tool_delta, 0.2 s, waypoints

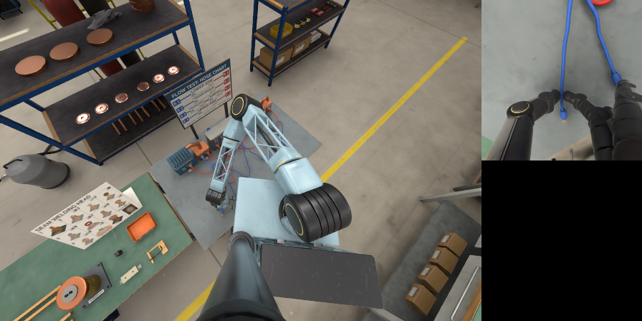R -132 1134 152, 0 100 0, 100 0 -6, 2, tips 0 -14 177, 30 106 172, 0 12 179, -30 95 176. Base. Head 5 68. Camera 1174, 0 92 38, 100 0 0

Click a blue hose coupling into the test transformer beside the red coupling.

R493497500500500502498t500524488i500502499m500466481r500500500 B500500500 E499500
